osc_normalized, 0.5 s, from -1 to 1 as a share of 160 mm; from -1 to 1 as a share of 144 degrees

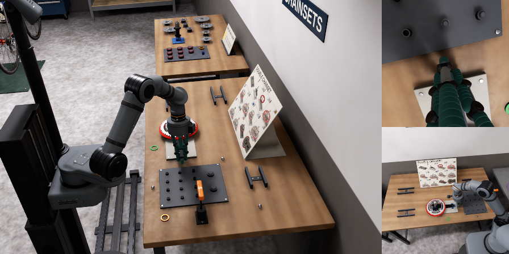R 458 175 23, 0 -15 -99, -86 -50 8, 22. Base. Camera 449 -1100 1070, 4 82 -57, 100 -8 -5

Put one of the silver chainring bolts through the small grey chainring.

[0.003, 0.017, -0.011, 0.056, 0.000, 0.001, 0.65, 0.000, 0.000, 0.000]
